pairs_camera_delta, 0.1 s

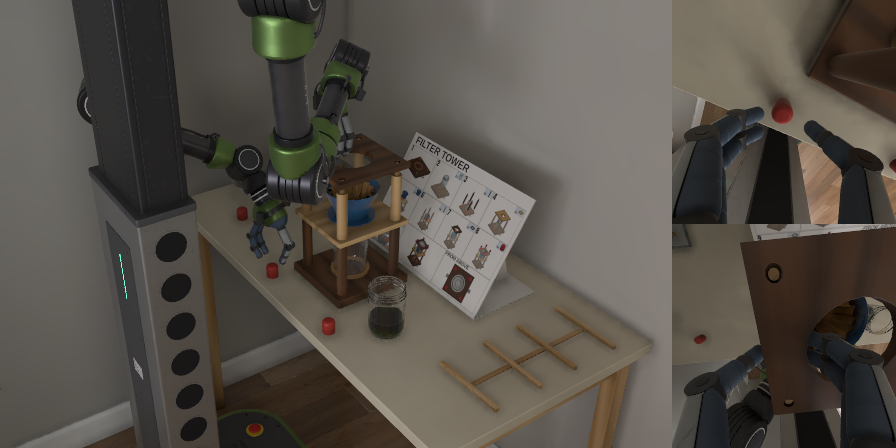R -6 -178 1941, 3 88 48, 55 39 -74, 40, tips 0 -28 144, 12 29 146, -12 29 147. L -153 73 2020, 0 86 51, 82 29 -49, 44, tips 0 31 146, 12 -30 147, -12 -30 146. Base. Camera 1170, 0 -86 -52

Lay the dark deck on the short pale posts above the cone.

R: position x=-1 y=+6 z=+3 rotation rx=-0.2 ry=+0.1 rz=-0.2 grip=-14 thumb thumb_x=+0 thumb_y=+28 thumb_z=-10 index index_x=+0 index_y=-26 index_z=-9 middle middle_x=+0 middle_y=-26 middle_z=-9 | L: position x=+0 y=+0 z=+0 grip=+1 thumb thumb_x=+0 thumb_y=+0 thumb_z=+0 index index_x=+0 index_y=+0 index_z=+0 middle middle_x=+0 middle_y=+0 middle_z=+0
